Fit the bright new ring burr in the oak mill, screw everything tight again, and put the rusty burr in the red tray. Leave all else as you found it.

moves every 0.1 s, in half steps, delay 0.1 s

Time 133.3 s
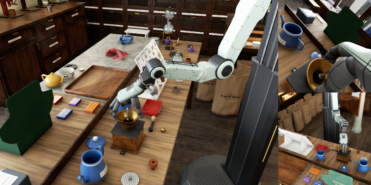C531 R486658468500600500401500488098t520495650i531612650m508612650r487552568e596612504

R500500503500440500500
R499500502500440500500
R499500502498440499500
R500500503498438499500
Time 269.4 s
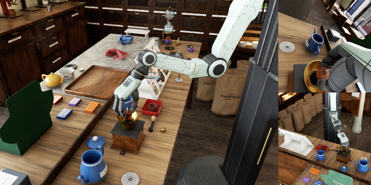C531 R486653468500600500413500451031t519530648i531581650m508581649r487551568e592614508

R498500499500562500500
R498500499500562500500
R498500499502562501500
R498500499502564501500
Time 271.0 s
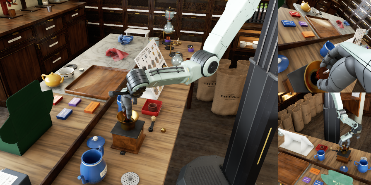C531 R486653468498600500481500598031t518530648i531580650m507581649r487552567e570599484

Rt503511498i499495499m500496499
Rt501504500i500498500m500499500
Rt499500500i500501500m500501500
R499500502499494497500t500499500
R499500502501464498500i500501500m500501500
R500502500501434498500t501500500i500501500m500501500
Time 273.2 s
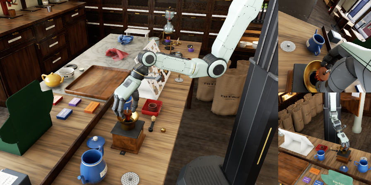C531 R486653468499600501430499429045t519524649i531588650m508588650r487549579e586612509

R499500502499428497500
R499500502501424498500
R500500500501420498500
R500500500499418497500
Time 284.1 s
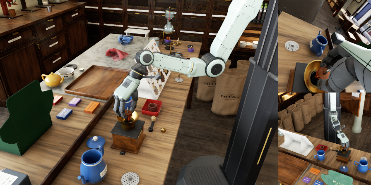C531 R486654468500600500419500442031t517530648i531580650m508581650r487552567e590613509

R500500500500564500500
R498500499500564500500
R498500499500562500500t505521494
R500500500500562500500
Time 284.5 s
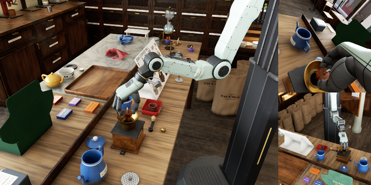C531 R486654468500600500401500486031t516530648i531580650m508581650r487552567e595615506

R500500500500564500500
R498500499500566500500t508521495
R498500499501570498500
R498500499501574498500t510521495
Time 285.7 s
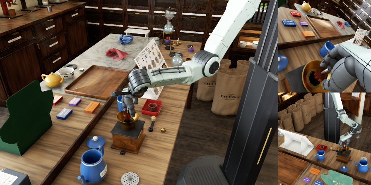C531 R488654469499600500482499598022t504537646i531580650m508575648r487552567e571600484

hold
hold
Rt508507499i499496499m500498499
Rt500499500i500499500m500499500
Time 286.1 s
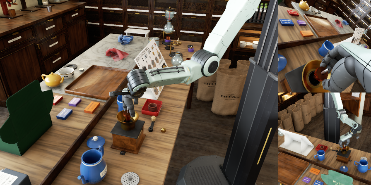C531 R488654469499600500482499598022t504537646i531580650m508576648r487552567e570599484

Ri500501500m500501500
R491496495498498499500t501499500
R495482497499492497500t502500500i500501500m500500499
R498464499501486498500i500501500
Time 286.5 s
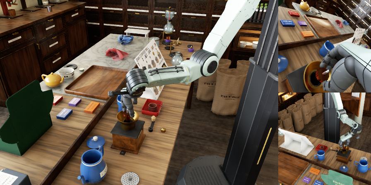C531 R486652468499600500480500598028t503533646i531581650m508580650r487552567e570599484

R501450498500476500500t503497500i500505500m500502499r500500501
R504446500499468497500t508491502i500509500m500509500r500498505
R507454504499470497500t511491502i500507500m500510501r500499506
R513474510500476500500t511493502i500503500r500499506
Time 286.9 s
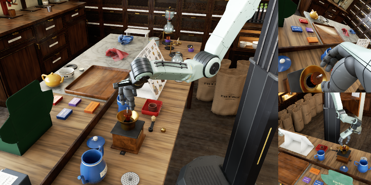C531 R487640469499600500459500591043t513526648i531589650m508587649r487551572e574602486

R526496519500472500500t508497501r500499506
R540514530501466498500r500498505
R547524534500466500500r500498505
R547528534500466500500
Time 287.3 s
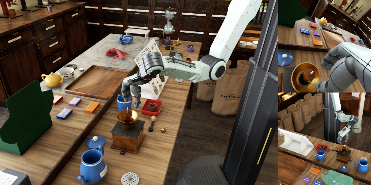C531 R494643474499600500440500580046t518524648i531589650m508588649r487549578e587610495

R545530535500464500500t501500500
R544532532500464500500
R542532531500466500500
R544530532500466500500
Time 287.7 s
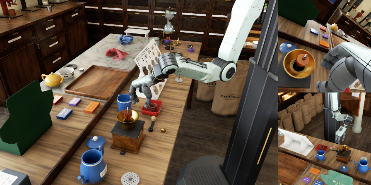C531 R504649481500600500421500561046t519524648i531589650m508588649r487548580e603617506

R544530532500464500500
R542530531500466500500
R537526528500470500500
R531520522500476500500
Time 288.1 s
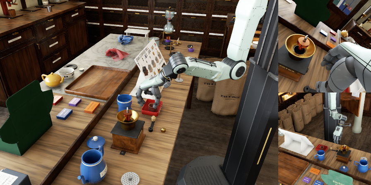C531 R513655488500600500408500539046t519524648i531589650m508588649r487548580e619619515

R516512512500486500500
hold
hold
R500500500
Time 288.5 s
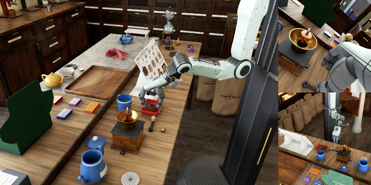C531 R515657489500600500406500533046t519524648i531589650m508588649r487548580e623619516

hold
R500504500
R500514500e500514500
R500530500e502532501
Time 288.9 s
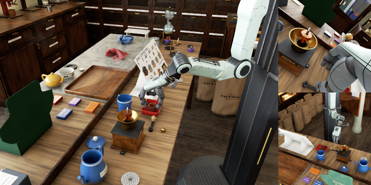C531 R515658489500600500406500533046t519524648i531589650m508588649r487548580e623620517

R500544500e502542501
R500552500e503542502
R500548500e502540501
R500542500e502540501
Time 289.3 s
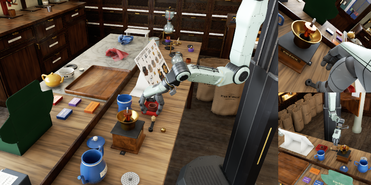C531 R515669489500600500406500533046t519524648i531589650m508588649r487548580e623629517

R500538500e500540500
R500538500e502540501
R500538500e502540501
R500538500e500540500
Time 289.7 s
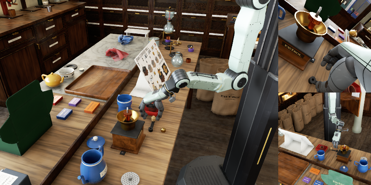C531 R515678489500600500406500533046t519524648i531589650m508588649r487548580e623637517

R500532500e500540500
R500516500e498532499
hold
hold
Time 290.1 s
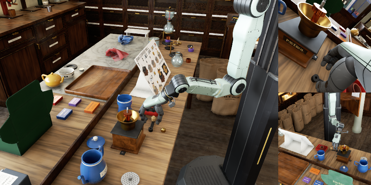C531 R515682489500600500406500533046t519524648i531589650m508588649r487548580e623644517

hold
hold
R498504499t500499500
R497520501t500503500i500496500m500497500
R497536501t500504500i500495500m500496500
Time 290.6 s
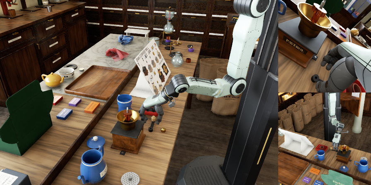C531 R515682489500600500406500533046t519523648i531589650m508588649r487548580e623644516

R499548502
R499550502t500501500i499499500m501500500
R500540500t501507499i499497499m500497499r500500498
R500526500t500501500i500499500m500499500r500500501
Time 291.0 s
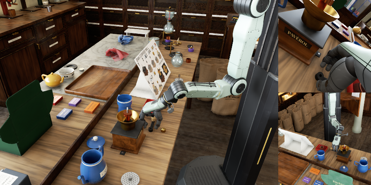C531 R515693490500600500406500533037t519528648i530584650m508585649r487548579e624644517

R500512500t500504500i500497500m500498500r500500499
Rt501510498i500494499m500495499r500501497
Rt500501500i499500500m500500501r500500501
Rt500496501i500503501r500500502
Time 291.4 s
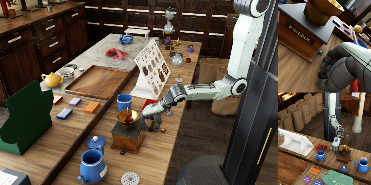C531 R515695490500600500406500533026t520535647i530579649m508581649r487549577e624644517

Rm500503501
Rt500498501i501500500m500499500
Rt500505500i500495500m500495500
Ri500494500
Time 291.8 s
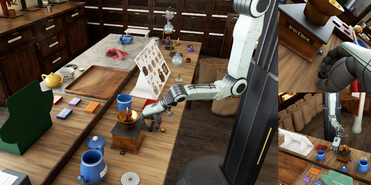C531 R515695490500600500406500533034t520530649i531583650m508582650r487549580e624644517

Rt500505500i500495500m500495500
R500502500500498500500t500504500i500494500m500495500
Rt500504500i500494500m500495500
Rt500504500i500494500m500495500
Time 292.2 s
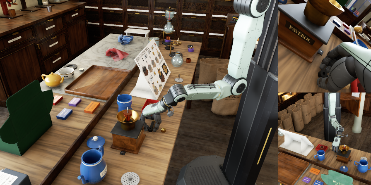C531 R515695489500600500405500532020t520535649i531574650m508575650r487549580e624643517

Rt500505500i500494500m500495500
Rt499500500i500499500m500495500
R500502500500498500500t500509497i499496498m500497498r500500498
Rt501518494i498492496m500494496r500500496
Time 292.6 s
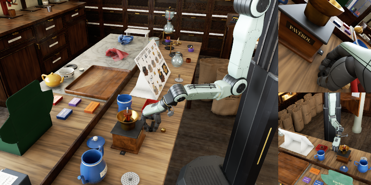C531 R515695489500600500405500532017t520536649i531572650m508572650r487549580e624644517

R500496500501502503500t502525492i498489496m499491495
R499490502501504503500r500500496
R500486500500502500500t502522493m499490496r500500497
R500486500i498489496m500489495r500500497
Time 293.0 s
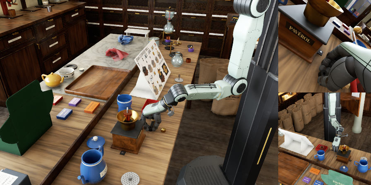C531 R515693490499600500406499533014t520539648i531571650m508572650r487549575e624644517

R500490500r500500497
hold
Rr500501497
hold
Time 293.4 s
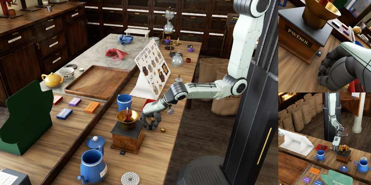C531 R515692490499600500406499533014t520539648i531571650m508572650r487549572e624644517

Rr500501497
R500492500e500490500
R500476500r500501498e500476500
R500462500e500464500
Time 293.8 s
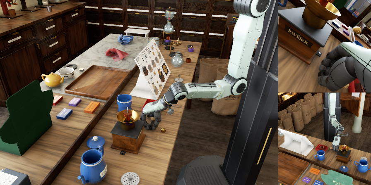C531 R515690490499600500406499533014t520539648i531571650m508572650r487550569e624641517

R500452500e498460499
R500448500t503521493r500501499e498458499
R500452500e498458499
R500460500e500458500
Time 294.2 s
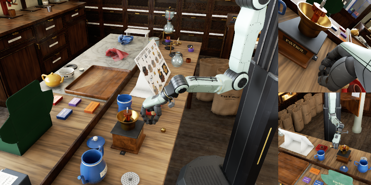C531 R515680490499600500406499533014t520539648i531571650m508572650r487551568e624632517

R500460500e500458500
R500460500e500458500
R500460500e500458500
R500464500e500458500
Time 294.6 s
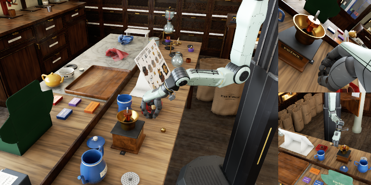C531 R515671490499600500406499533014t520539648i531571650m508572650r487552567e624623517

R500476500e502466501
hold
hold
hold
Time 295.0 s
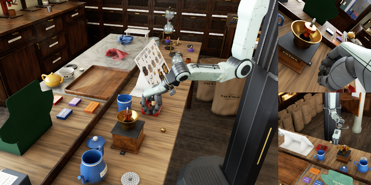C531 R515667490499600500406499533014t520539648i531571650m508572650r487552567e624618517

R500498500
hold
R497494498
R485482489
R472468480
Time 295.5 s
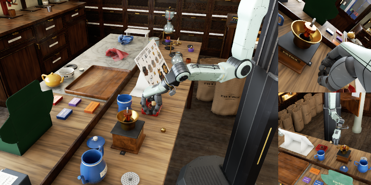C531 R514666489499600500406499533014t520539648i531571650m508572650r487552567e623619516

R459452467
R449440460
R443434458
R443436458
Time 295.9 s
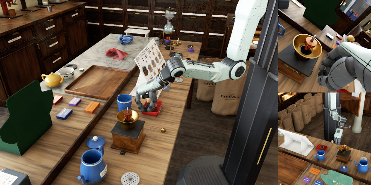C531 R505655482499600500406499533014t520539648i531571650m508572650r487552567e609618510

R444436457
R446438458
R448448461
R456466468
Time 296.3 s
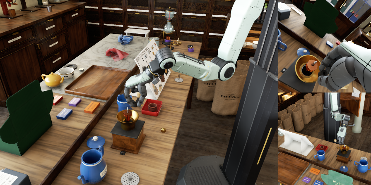C531 R492642473499600500406500533014t520539648i531571650m508572650r487552567e593614502

R469488478
R482502487
hold
hold
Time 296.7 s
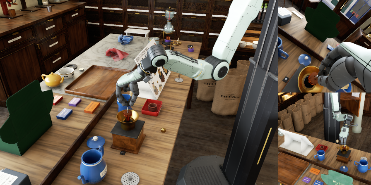C531 R486640468500600500406500533014t520539648i531571650m508572650r487552567e589612499

hold
hold
R499506497
R499514497
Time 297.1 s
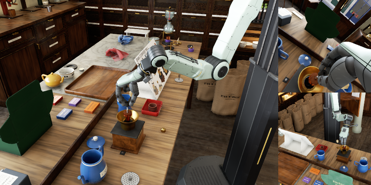C531 R486640468499600500406499533014t520539648i531571650m508572650r487552567e589612499

R501518498
R500520500
R500524500
R500528500
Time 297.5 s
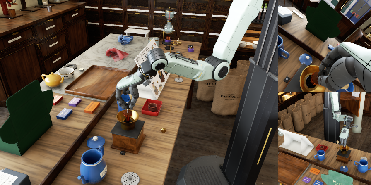C531 R486644468499600500406500533014t520539648i531571650m508572650r487552567e590612500

R502526501
R500520500
R500510500
hold
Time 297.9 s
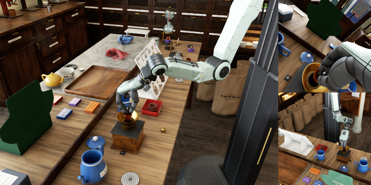C531 R486649468499600500406500533014t520539648i531571650m508572650r487552567e591613500

hold
Rt502516495i499492498m499491496
Rt501505499i500497500m500497499
Rt500499500i500501500m500501500
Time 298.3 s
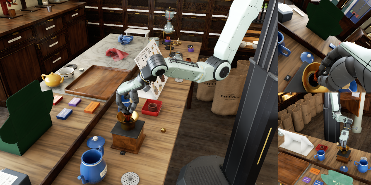C531 R486649468499600500406499533014t520538648i531571650m508572650r487552567e591613500

R500498500500498500500
R500486500500492500500m500501500
R500470500500486500500t500500499i499501500m500501500
R500458500500478500500t500498500i500503500m500503500
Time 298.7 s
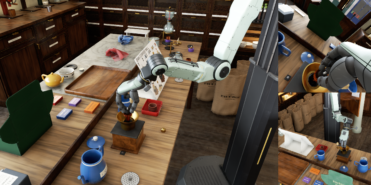C531 R486646468499600500404499527017t520537648i531572650m508574650r487552567e591613501

R503456502500470500500t500493500i500508500m500507500r500499503
R518470508500466500500t500491501i500511500m500509500r500499506
R533488514500466500500m500507500r500499507
R543500518500466500500r500499507
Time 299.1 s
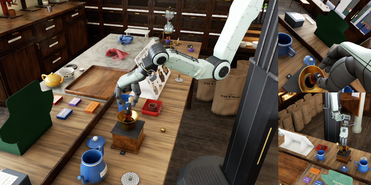C531 R489639469499600500400499507032t520530649i531581650m508582650r487550571e595614504

R546506520500464500500r500499506
R546510520500464500500r500498505
R546514520498464499500
R546514520499462497500
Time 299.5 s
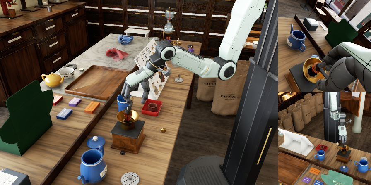C531 R499641473499600500402499479037t520528649i531584650m508584650r487549579e605617510

R546514520501462498500
R546514520500464500500
R545516519500464500500
R545516519501462498500
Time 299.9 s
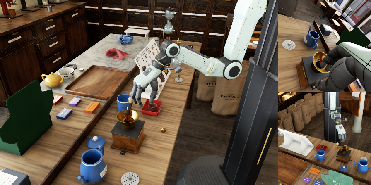C531 R509644477499600500412499452037t520528649i531584650m508584650r487548579e613618514

R545516519501462498500
R544516520501464498500
R544518520500464500500
R545520519500462500500
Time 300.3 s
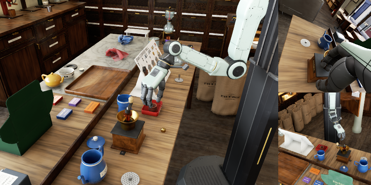C531 R519647481499600500429499430037t520528649i531584650m508584650r487548579e619619516

R545522519501462498500
R543524518501464498500
R538526517501464498500
R532528513501466498500
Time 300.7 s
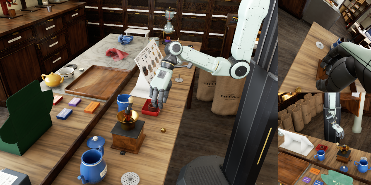C531 R529652485498600500452499412037t520528649i531584650m508584650r487548579e623619516

R522528510501472498500
R511518504501484498500
R502506501
hold
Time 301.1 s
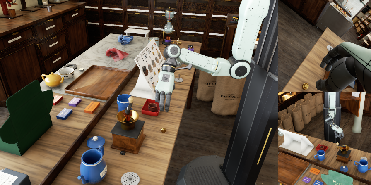C531 R533657487499600500468500405037t520528649i531584650m508584650r487548579e622619516

hold
R500502500
R500508500e500508500
R500522500e500522500
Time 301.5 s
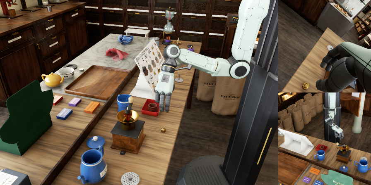C531 R533658487499600500467500406037t520528649i531584650m508584650r487548579e622619516

R500538500e500536500
R500550500e500542500
R500550500e502542501
R500546500e500540500
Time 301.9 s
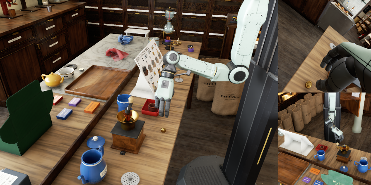C531 R533668487499600500467500405037t520528649i531584650m508584650r487548579e623628516

R500540500e500540500
R500538500e500540500
R500536500e500540500
R500538500e500540500
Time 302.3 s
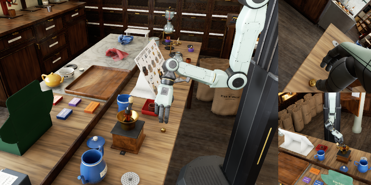C531 R533677487499600500467500406037t520528649i531584650m508584650r487548579e623636516

R500536500e498540499
R500526500e496538500
hold
hold
